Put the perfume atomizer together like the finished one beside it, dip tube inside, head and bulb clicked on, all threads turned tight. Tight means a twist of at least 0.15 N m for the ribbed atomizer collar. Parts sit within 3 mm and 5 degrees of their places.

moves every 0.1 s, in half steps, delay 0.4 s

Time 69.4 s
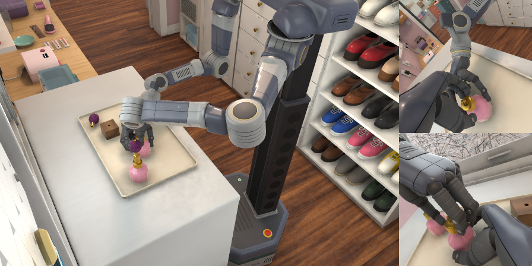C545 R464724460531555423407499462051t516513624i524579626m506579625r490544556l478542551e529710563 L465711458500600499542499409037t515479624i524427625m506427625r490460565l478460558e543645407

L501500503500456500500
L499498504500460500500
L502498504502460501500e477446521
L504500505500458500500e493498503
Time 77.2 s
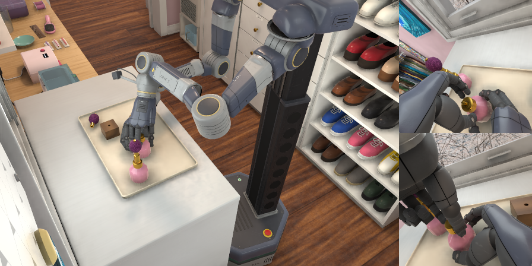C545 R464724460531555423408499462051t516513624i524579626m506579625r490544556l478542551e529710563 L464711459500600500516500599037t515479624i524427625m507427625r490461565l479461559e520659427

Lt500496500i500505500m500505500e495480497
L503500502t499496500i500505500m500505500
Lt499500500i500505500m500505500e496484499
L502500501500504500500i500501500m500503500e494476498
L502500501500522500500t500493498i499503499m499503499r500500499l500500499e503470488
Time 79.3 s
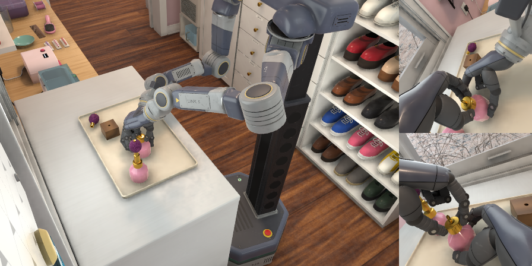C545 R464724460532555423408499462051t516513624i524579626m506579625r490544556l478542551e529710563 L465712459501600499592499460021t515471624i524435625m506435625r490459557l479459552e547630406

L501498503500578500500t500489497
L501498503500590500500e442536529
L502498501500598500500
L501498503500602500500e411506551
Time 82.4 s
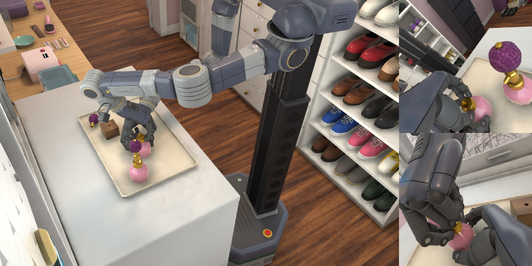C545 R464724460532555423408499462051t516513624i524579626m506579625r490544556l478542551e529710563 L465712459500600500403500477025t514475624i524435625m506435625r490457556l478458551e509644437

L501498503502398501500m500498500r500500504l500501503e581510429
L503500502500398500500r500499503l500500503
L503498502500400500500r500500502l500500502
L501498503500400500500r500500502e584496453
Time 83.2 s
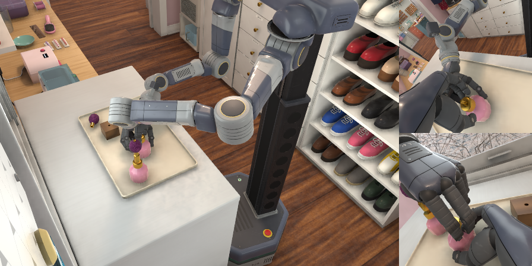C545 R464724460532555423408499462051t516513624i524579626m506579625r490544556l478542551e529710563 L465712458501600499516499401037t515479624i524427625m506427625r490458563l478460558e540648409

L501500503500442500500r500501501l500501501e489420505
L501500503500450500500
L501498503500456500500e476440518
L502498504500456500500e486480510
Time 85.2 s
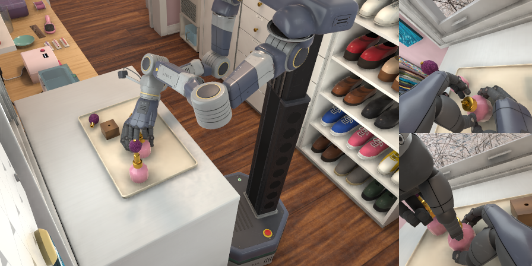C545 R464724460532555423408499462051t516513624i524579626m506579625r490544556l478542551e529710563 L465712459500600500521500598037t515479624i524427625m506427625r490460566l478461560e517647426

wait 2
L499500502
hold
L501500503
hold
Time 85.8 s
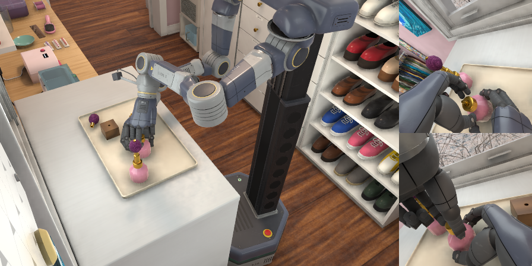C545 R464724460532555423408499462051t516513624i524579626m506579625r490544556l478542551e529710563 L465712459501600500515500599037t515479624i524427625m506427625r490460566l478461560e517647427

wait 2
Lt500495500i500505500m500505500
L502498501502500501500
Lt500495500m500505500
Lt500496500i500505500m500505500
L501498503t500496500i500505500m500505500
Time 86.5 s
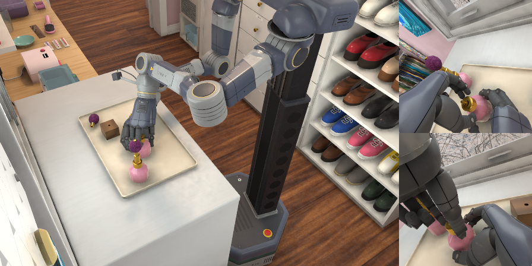C545 R464724460532555423408499462051t516513624i524579626m506579625r490544556l478542551e529710563 L465712459501600500515500599036t515478624i524428625m506428625r490460566l478461560e516647427

L501498503499504502500t500501500m500505500
L502498501499520502500t500497499i499501499m500501499e508486488
Rt499538489m500482495 L502500501500542500500t501490498i499504499m500504498r500500498l501499498
L501500503500566500500t502483495i499507498m500506497r500500497
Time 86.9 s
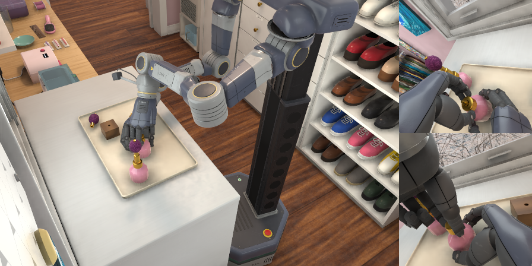C545 R464724460532555423408499462051t516513624i524579626m506579625r490544556l478542551e529710563 L465712459500600500516500599024t515473625i524434626m506434626r490460566l478461560e517648426

L502498501502582501500t502482495i499509498m500508497l501499497e552468451
L502500501502594501500i499510497r500500497
L501500503500600500500t501484495r500500497l501500498e574464446
L501498503500600500500l500500498e576460454
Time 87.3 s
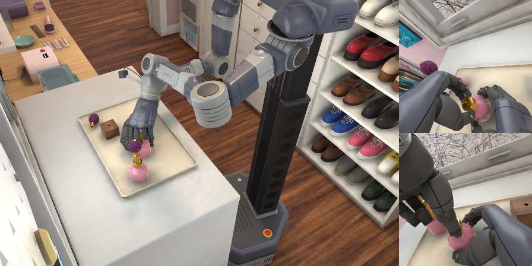C545 R464724460531555423408499462051t516513624i524579626m507579625r490544556l478542551e529710563 L465712459500600500545500589022t515472624i524434625m506435625r490460564l479461558e521644421

L502498504502598501500t501483495r500500497l500500498e568458466
L502500504502586501500
L501500506502572501500m499508497r500499497l500499498e522446496
L503500507503564499500e497424512
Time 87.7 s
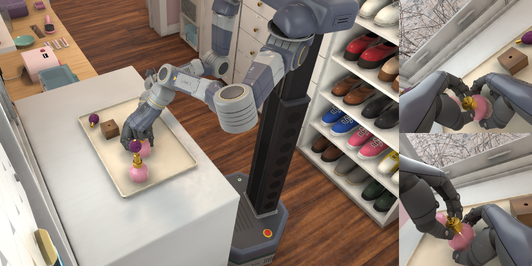C545 R464724460531555423407499462051t516513624i524579626m507579625r490544556l478542551e529710563 L465712459500600500593500536021t515471624i524434625m506436625r490460561l479460555e537636410

L502500504503554499500
L501498503502542501500r500499498l500499498
L501498503499536502500e500502500
L501498503500536500500
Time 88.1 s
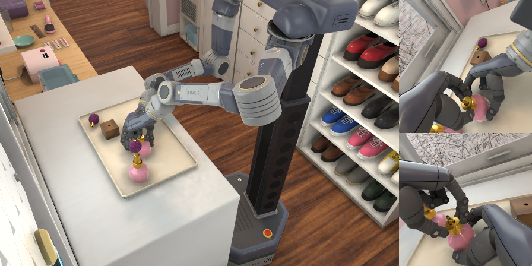C545 R464724460532555423408499462051t515513624i524579626m507579625r490544556l478542551e529710563 L465712459500600500598500478021t514471624i524434625m506435625r490459558l478459553e543623408

L499498504500538500500t502484495r500498499e522572478
L501498503500546500500
L502498504500562500500t502487497i498509498m500507498e504586493
R502506501500500500500t501538489i497481496 L502498504500574500500
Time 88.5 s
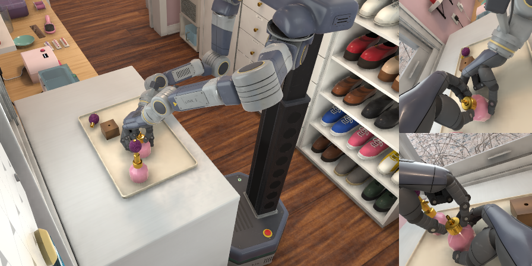C545 R464724460532555423408499462051t515513624i524579626m507579625r490544556l478542551e529710563 L465712459500600500587500450021t514471624i524434625m506436625r490459556l478458551e544623408

L501498506499584502500e465560517
L502500504499594502500t502486496
L503500502500602500500e421522543
L503500502498604499500t502483495
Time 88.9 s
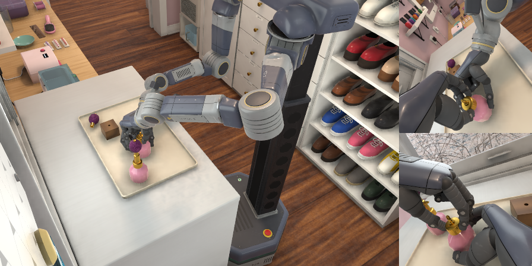C545 R464724460531555423407499462051t515513624i524579626m507579625r490544556l478542551e529710563 L465712459500600500557500418021t515472624i524434625m505436625r490457556l478458551e545640406

L503500502497602501500t502482495i499509497m500507497e407496563
L503498502497602501500
L503498502497602501500e415488578
L503500499498602499500
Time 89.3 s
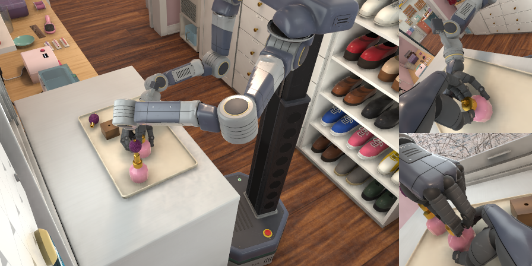C545 R464724460531555423407499462051t516513624i524579625m507578625r490544556l478542551e529710563 L464712459499600501486501401021t515472624i524435625m505436625r490457556l478458551e530646415

L503498499498598499500
L504498501497594501500e456484559
L503498499497580501500
L503498499499560502500
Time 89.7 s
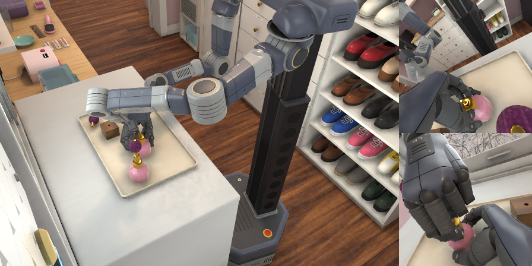C545 R464724460531555422407499462051t516513624i524579625m507578625r490544556l478542551e529710563 L464712459499600501421500439021t515472624i524435625m505436625r490457556l478458551e513645431

L503498499500536500500
hold
hold
Lt501484496m501506498
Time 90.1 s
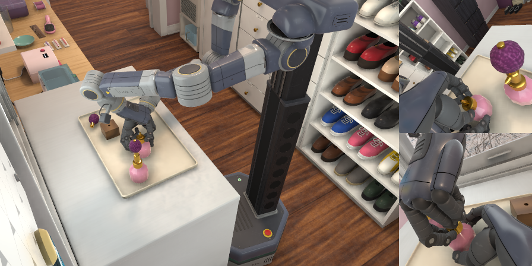C545 R464724460531555422407499462051t516513624i524579625m507579625r490544556l478542551e529710563 L465712459499600501400499495021t515472624i524435625m505436625r490457556l478458551e507642439

L503498499499496502500t500493498i499504499m500503499
L503498499500480500500t500501500i500499500m500499500
L503498499500462500500t500502500i500498500m499498500e503502492
L502500501500440500500t501502500i500497500m500497500
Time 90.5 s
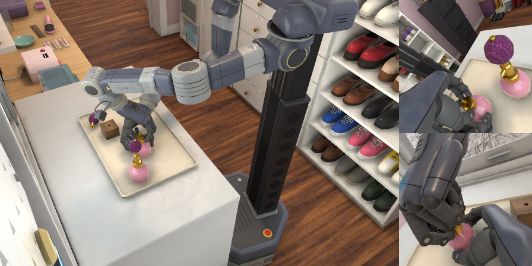C545 R464724460531555422407499462051t516513624i524579625m507579625r490544556l478542551e529710563 L465712459500600501400500500021t515472624i524435625m506436625r490457556l478458551e506642440

L502500501500424500500t501503500i500496500m500496500
L503500499500412500500t501506500i500494500m500494500r500501502l500501501e536516449
L503498499500406500500t500505500m500495500r500502506l500501503
L502498501502404501500t500503500m501496500r500501505e563512431
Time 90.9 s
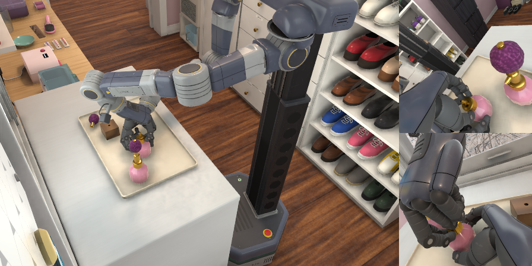C545 R464724460531555422408499462051t516513624i524579625m507579625r490544556l478542551e529710563 L465712459500600500404500472026t514474625i524433625m505434625r490457556l478458551e508642437

L502498501502404501500r500501503l501502506
L502498501500404500500r500502504l501501503e579506435
L502500501500404500500l500500503
L502500501502404501500l500500502e582494449
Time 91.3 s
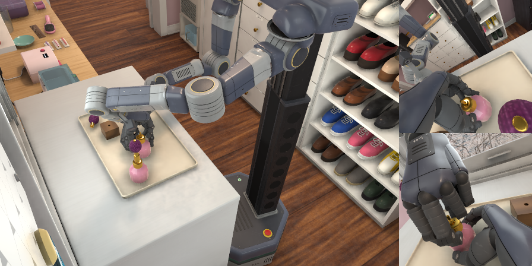C545 R464724460531555422407499462051t516513624i524579625m507578625r490544556l478542551e529710563 L465713459500600500444500417037t515479625i524427625m506428625r490459560l478459554e519646424

L501498503502406501500r500500502
L503498502500410500500e559468469
L503500502500416500500l501500501
L501500503502432501500r500499501e522446488
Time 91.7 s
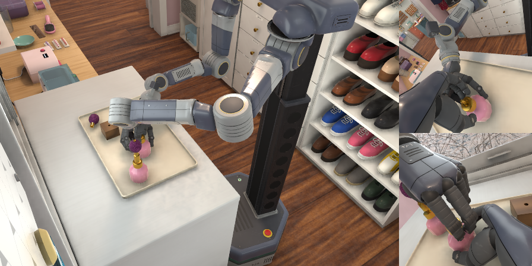C545 R464724460531555422407499462051t516513624i524579625m507579625r490544556l478542551e529710563 L464713459500600500515500401038t515480625i524427625m506427625r490461564l478460558e537646410

L499498504502450501500
L501498503502474501500
L501498503502492501500
L501500503500498500500
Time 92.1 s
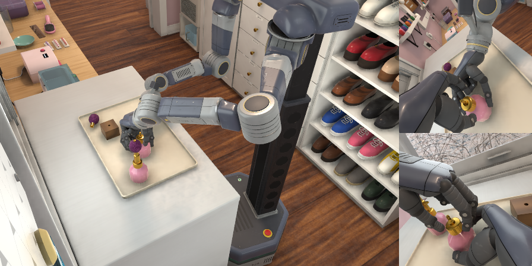C545 R464724460531555422407499462051t516513624i524579625m507579625r490544556l478542551e529709563 L465712459499600500573500431038t515480625i524427625m506427625r491460566l479461559e547636405

hold
hold
hold
Le504526498
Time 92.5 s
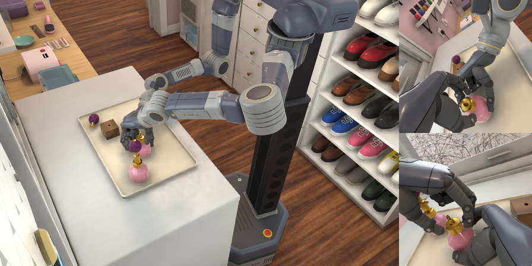C545 R464724460531555422407499462051t516513624i524579625m507579625r490544556l478542551e529709563 L465712459499600501578501437038t515480625i524427625m506427625r491460566l479461559e547632405

Le512552496
Le517564497
Le520568499
Le516574506
Le513570509
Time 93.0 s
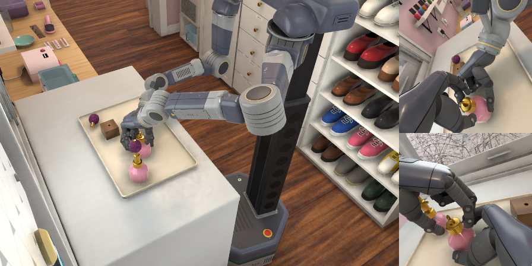C545 R464724460531555422407499462051t516513624i524579625m507579625r490544556l478542551e529710563 L465712459499600500578501437038t515480625i524427625m506427625r491460566l479461559e548637405

Le506546509
hold
hold
hold
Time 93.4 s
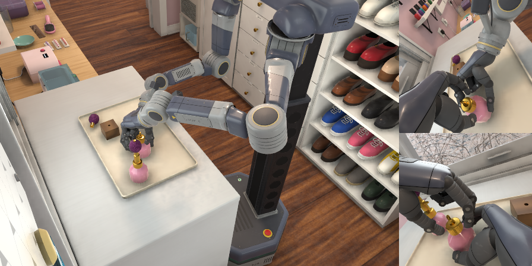C545 R464724460531555422407499462051t516513624i524579625m507579625r490544556l478542551e529710563 L465712459499600501578501437038t515480625i524427625m506427625r491460566l479461559e552653405

Lt500495500i500504500m500504500
L501498503498500499500t500494500i500505500m500505500
Lm500505500
Lt500495500i500505500m500505500
Lt500495500i500505500m500505500
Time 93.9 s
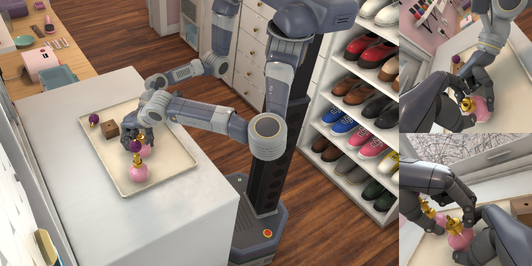C545 R464724460531555422407499462051t516513624i524579625m507579625r490544556l478542551e529710563 L465712459499600500578501437038t515480625i524427625m506427625r491460566l479461559e553655406

L502500501500504500500t500498500i500505500m500505500
L502498501500520500500t500501500i500505500m500500499
L501500503500540500500t500495499i499502500m500503499
L499500502498564499500t501488497i499504499m500506498r499500498l500500498
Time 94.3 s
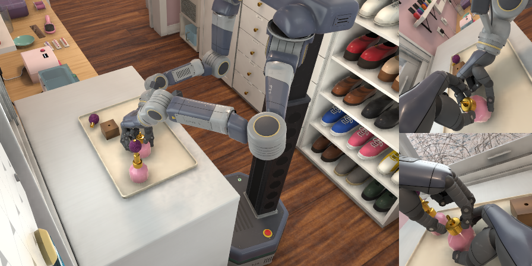C545 R464724460531555422407499462051t516513624i524579625m507579625r490544556l478542551e529710563 L465712459500600500578500437025t515474625i524433625m506433626r491460566l479461559e552654406

L500500500498582499500t501482495i499506498m499508497r500500497e444508523
L502500501500592500500t500486496i499506498m500507498l500500497
L501500503500596500500t500486496m500507497r500500497
Rt500538490i499482497 L501500503500600500500t500485495i499507497m500508497r500500497l501499498e409480547
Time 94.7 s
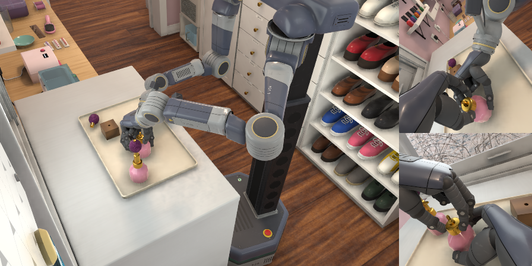C545 R464724460531555422407499462051t516513624i524579625m507579625r490544556l478542551e529710563 L465712459500600500562500422023t515473625i524436626m506434625r491460566l479461559e548657408

L501500503500600500500t500483495i499508498l501499498
L501500503500600500500t501482495i499508498m500509497r500500497l500499498
L501500503498600499500t500482495l500500498e419470571
L501500503497596501500m500508497r500500497l500500498
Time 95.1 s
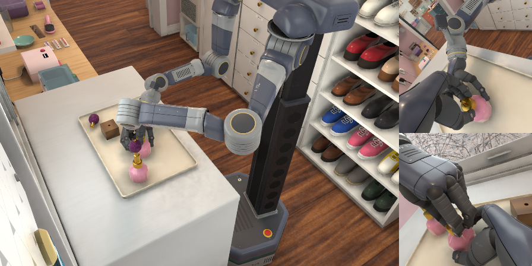C545 R464724460531555422407499462051t516513624i524579625m507578625r490544556l478542551e529710563 L465713459500600500497500400021t515472624i524436625m506435625r490460562l479461556e531656416

L501500503497588501500
L502500501498572499500r500499498l500499498
L502500501500552500500
L502500501499528502500
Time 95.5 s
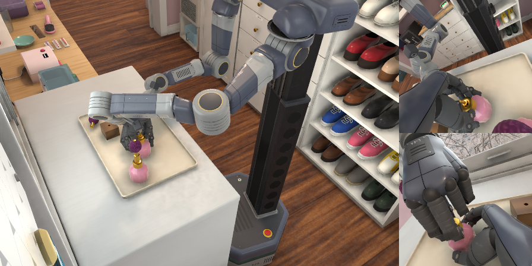C545 R464724460531555422407500462051t516513624i525579626m507578625r490544556l478542551e529710563 L465713459500600500429500430021t516472624i524436625m507436625r491460559l479460554e514650430

L502500501497510501500r499499499l500499499
hold
hold
Lt500486496i499506498m499506498r500499500
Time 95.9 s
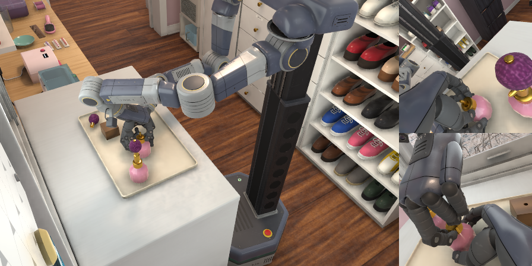C545 R464724460531555422407500462051t516513624i525579626m507578625r490544556l478542551e529710563 L465713459501600501405501470021t516472624i524436625m507435625r491459557l479459552e509649437

L502500501499496502500t500495499i500502499m500502499r501500500
L502500501499480502500t500501500i500499500m500499500e507496490
L502500501499458502500t500502500i500498500m500498500r500501500
L502498501499436502500t500503500i500497500m500497500
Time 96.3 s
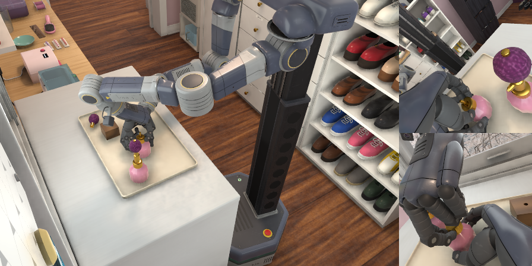C545 R464724460531555422407500462051t516513624i525579626m507578625r490544556l478542551e529710563 L465713459501600500404501472021t516472624i524436625m506435625r490458556l478458551e509649438

L503500499500418500500t500504500i500496500m500496500
L503500499500406500500t500507500i499493500m500494500r500502503l500500503e561518437
L503500499500400500500t500504500r500501506l501502505
L503500499500400500500l501503505
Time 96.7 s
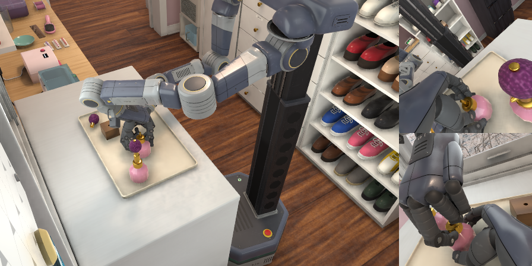C545 R464724460532555422407500462051t516513624i525579626m507579625r490544556l478542551e529710563 L464713459500600500416500445026t515475625i525434625m506433625r490459556l478458551e512650432

L503500499500400500500i500499500r500500504l501502504e589522442
L502498501500398500500l500500503
L502498501500400500500r500500502l500500502e585508458
L502500501499406502500r500500502l500500502
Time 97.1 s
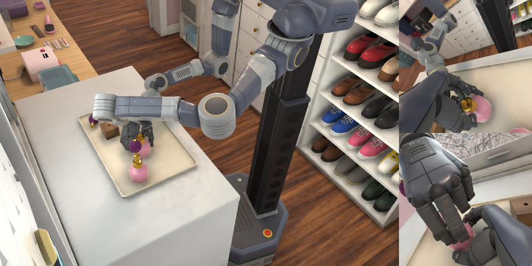C545 R464724460531555422407500462051t516513624i525579626m507579625r490544556l478542551e529710563 L465713459500600500476500403037t515480624i524427625m506428625r490460561l479460555e528655418

L503500502500410500500
L502500504500416500500r500500502e540474479
L501500503500422500500r500499501e523476487
L502500504500424500500e521526502
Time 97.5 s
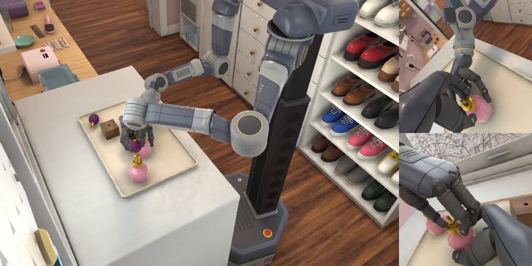C545 R464724460531555423407500462051t516513624i525579626m507579625r490544556l478542551e529710563 L465713459500600499549499413038t515480624i524427626m506427625r491460564l479460558e546657408

L501500506500420500500e514580522
L499498502500416500500e499584531
L498498499499426502500
L498498499499444502500
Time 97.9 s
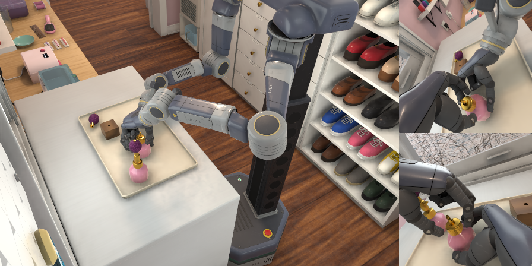C545 R464724460532555422407500462051t516513624i525579626m507579625r490544556l478542551e529710563 L465713459501600499593499463038t515480624i524427626m506427625r491460566l479460559e554656406

L500500500500468500500
hold
L502500501
hold
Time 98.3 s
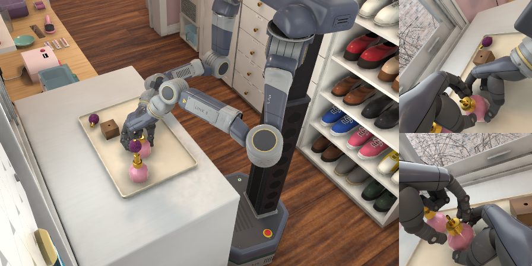C545 R464724460531555423407500462051t516513624i525579626m507579625r490544556l478542551e529710563 L465712459500600500600500508038t515480624i524427626m506427625r491460566l479460559e552669411

Rt501538490
hold
Lt500495500i500505500m500505500
L501500503498500499500
Lt500495500i500506500m500505500
Lt500495500i500506500m500505500
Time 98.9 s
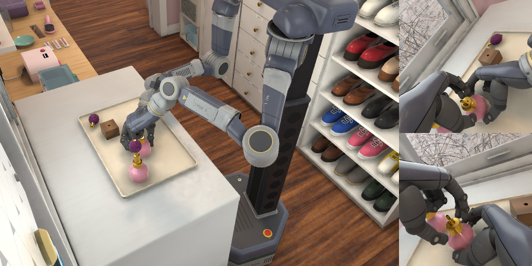C545 R464724460531555423407500462051t516513624i525579626m507579625r490544556l478542551e529710563 L465713459500600500599500513038t515480624i524427626m506427625r491460566l479460559e552670412

Lt500496500i500506500m500505500
Lt500495500i500506500m500501500
Lt500496499i499502499m500502499
Lt500489497i499505498m500505497r499500498l500500499
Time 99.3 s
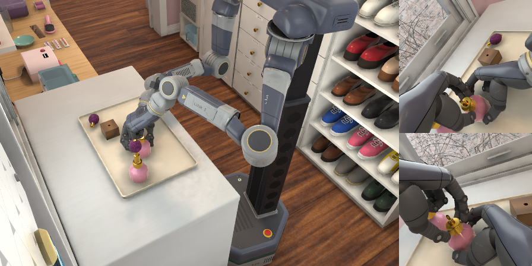C545 R464724460531555423407500462051t516513624i525579626m507579625r490544556l478542551e529710563 L465713459500600500599500513026t515474625i524433626m506433626r491460566l479460559e551670412

Lt501484495i499507497m499508496r500500497l500500497
Lt501488497i499506498m500507498
Lr500500497
Lr500500497l501499498
Ll501499498
Lt500489497r500500497l501499498
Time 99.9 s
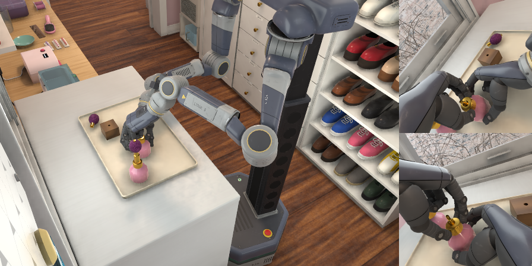C545 R464724460531555422407500462051t516513624i525579626m507579625r490544556l478542551e529710563 L465713459500600500599500513022t515471624i524435625m506434625r490460564l479460557e551670412

L502498501500510500500l500500498
L502498501500528500500i499507498m499507497r500499497l500500498
L502500501500546500500e517472482
L502500501500558500500t500488496l500499498
